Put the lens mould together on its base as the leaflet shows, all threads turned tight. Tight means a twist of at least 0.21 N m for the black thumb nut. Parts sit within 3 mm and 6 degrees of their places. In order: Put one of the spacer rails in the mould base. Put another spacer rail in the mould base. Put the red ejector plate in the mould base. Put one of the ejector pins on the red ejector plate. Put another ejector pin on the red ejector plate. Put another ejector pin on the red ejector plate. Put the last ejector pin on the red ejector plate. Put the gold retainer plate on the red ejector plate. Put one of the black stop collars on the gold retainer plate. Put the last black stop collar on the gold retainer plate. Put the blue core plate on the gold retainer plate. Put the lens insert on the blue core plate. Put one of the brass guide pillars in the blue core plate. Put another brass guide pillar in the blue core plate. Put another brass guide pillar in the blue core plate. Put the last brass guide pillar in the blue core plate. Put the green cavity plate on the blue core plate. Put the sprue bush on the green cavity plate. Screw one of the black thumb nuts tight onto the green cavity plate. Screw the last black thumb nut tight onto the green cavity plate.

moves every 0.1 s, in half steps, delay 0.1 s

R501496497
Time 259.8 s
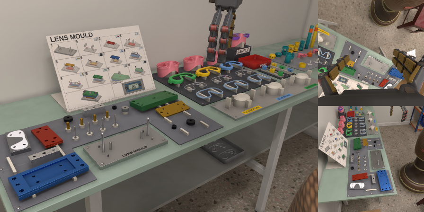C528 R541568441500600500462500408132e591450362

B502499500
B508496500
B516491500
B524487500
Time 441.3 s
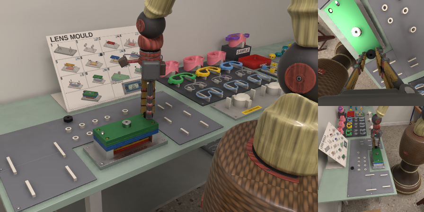C528 R494625467500600500509500600030e534470423

R502496499500602500500
R502496499500564500500
hold
hold
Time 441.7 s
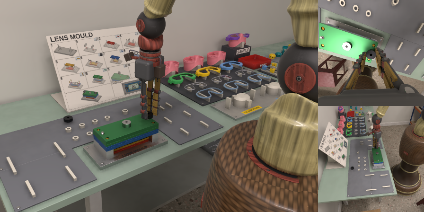C528 R494625467500600500555500584030e534470423

R502496499500500500500
hold
R502496499500500500510
R502496499500500500509
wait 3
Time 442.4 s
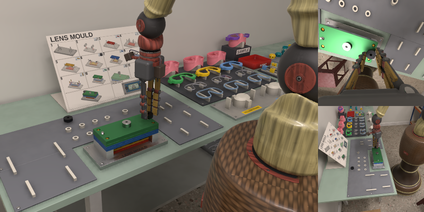C528 R494625467500600500555500584034e534470423

R501498497
R501498497500492500500
R501498497500454500500
R501496497500414500500
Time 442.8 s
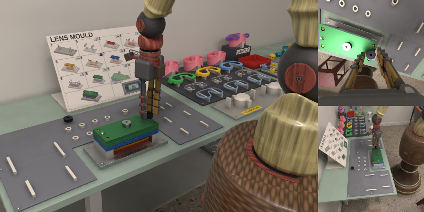C528 R494625467500600500553500585039e534470423

R501496497500396500500
R502496499500392500500
R504498498500390500500
R504498498500390500500
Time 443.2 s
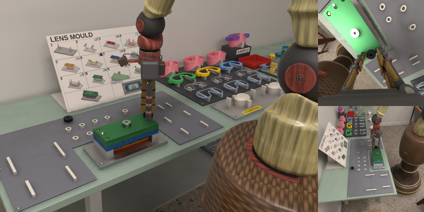C528 R494625467500600500484500599039e534470423

R501496497500392500500
R501496497500392500500
R502496499500392500500
R502498499500392500500
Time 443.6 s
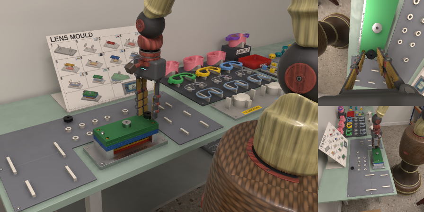C528 R494625467500600500416500555039e534470423

R502498499500390500500
R501498497500390500500
R501496497500392500500
R502496499500392500500
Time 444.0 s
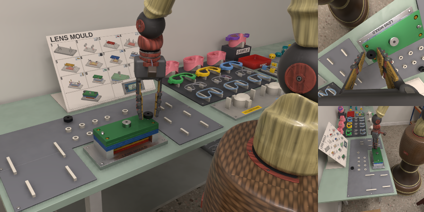C528 R494625467500600500403500476039e534470423

R502496499500392500500
R500496500500392500500
R499496498500390500500
R501498497500390500500
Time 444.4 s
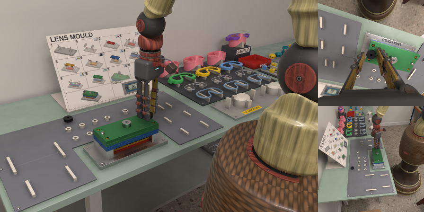C528 R494625467500600500461500408039e534470423

R501498497500392500500
R502496499500392500500
R502496499500392500500
R501498497500392500500
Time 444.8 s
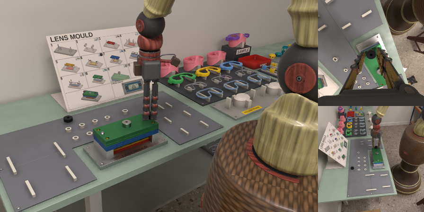C528 R494625467500600500531500405039e534470423

R501498497500390500500
R501496497500390500500
R502496499501392502500
R502496499501392502500
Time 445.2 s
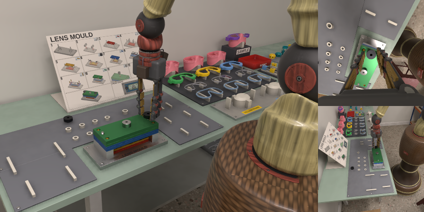C528 R494625467500600500591500458039e534470423

R503498496500392500500
R501496497500398500500
R501496497500436500500
R502496499
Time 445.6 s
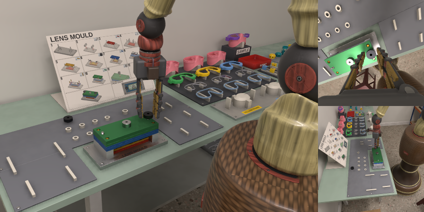C528 R494625467500600500593500536039e534470423

hold
R502498499500500500477
hold
hold
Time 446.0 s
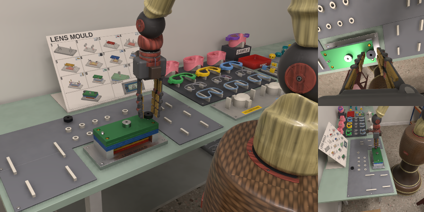C528 R494625467500600500589500545039e534470423

R501496497
hold
hold
hold
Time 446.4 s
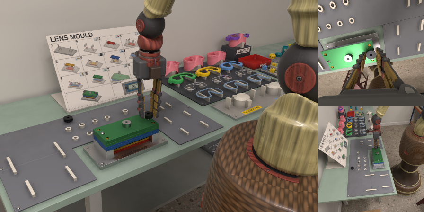C528 R494625467500600500589500545031e534470423

hold
R501496497500508500500
R501496497500546500500
R501496497500586500500
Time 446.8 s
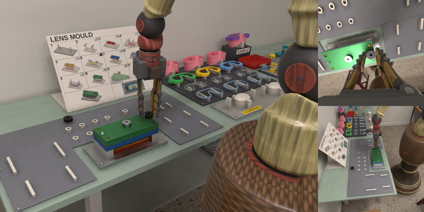C528 R494625467500600500592500539030e534470423

R501496497500606500500
R501496497500608500500
R501496497500608500500
R501496497500610500500
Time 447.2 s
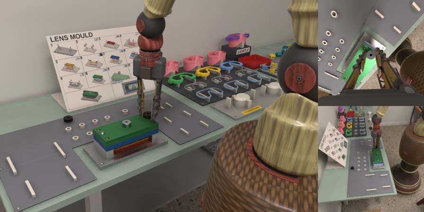C528 R494625467500600500593500463030e534470423

R501496497500610500500
R501496497500608500500
R502496499500608500500
R502496499500610500500
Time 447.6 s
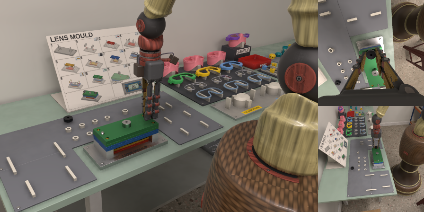C528 R494625467499600500536500407030e534470423

R502496499500610500500
R502496499500608500500
R502496499500608500500
R502496499500608500500
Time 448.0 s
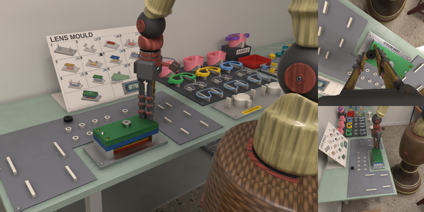C528 R494625467499600500456500410030e534470423

R502496499500610500500
R502496499500610500500
R502496499500608500500
R502496499500608500500
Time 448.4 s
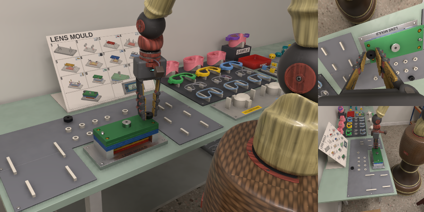C528 R494625467499600500404500471030e534470423

R502496499500610500500
R502496499500610500500
R502496499500608500500
R502496499500608500500
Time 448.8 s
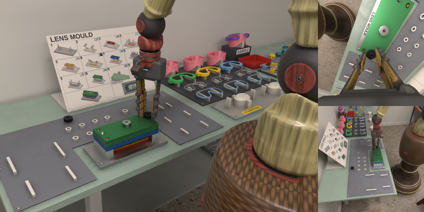C528 R494625467500600500414499551030e534470423

R502496499500610500500
R502496499500610500500
R502496499500608500500
R502496499500608500500
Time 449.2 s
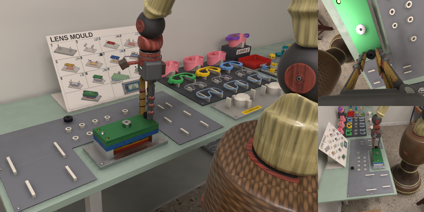C528 R494625467500600500479500598030e534470423

R502496499500608500500
R502496499500602500500
R502496499500564500500
R502496499500522500500
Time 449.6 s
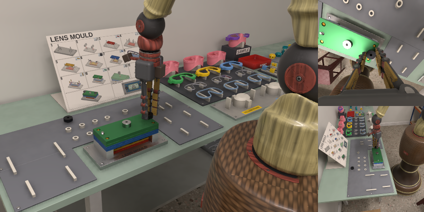C528 R494625467500600500551500586030e534470423

hold
hold
R502496499500500500510
R502496499500500500509
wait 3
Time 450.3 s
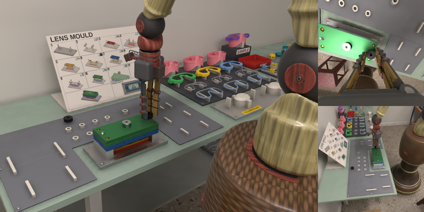C528 R494625467500600500555500584030e534470423

hold
hold
hold
R501498497500476500500
